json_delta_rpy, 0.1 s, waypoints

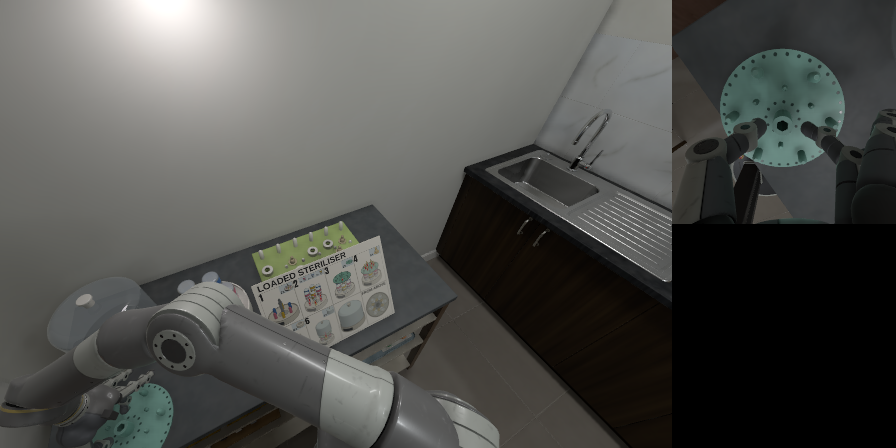R 161 714 63, 1 8 -100, 100 -6 0, 46, tips 0 -36 176, 30 121 161, 0 34 178, -30 118 163. Base. Camera 21 155 906, 71 -1 -70, -2 -100 0

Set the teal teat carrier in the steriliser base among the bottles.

{"arm": {"position": {"x": -0.1, "y": -5.0, "z": -15.0}, "rotation": {"roll": 0.0, "pitch": -0.3, "yaw": -0.4}, "grip": 0.31, "thumb": {"thumb_x": 0.0, "thumb_y": -0.7, "thumb_z": -0.1}, "index": {"index_x": 0.0, "index_y": 5.0, "index_z": -4.0}, "middle": {"middle_x": 0.0, "middle_y": 0.2, "middle_z": -0.1}, "ring": {"ring_x": 0.0, "ring_y": 4.0, "ring_z": -3.8}}, "base": {"forward": 0.4, "left": 0.0, "turn_left": 0.0}}
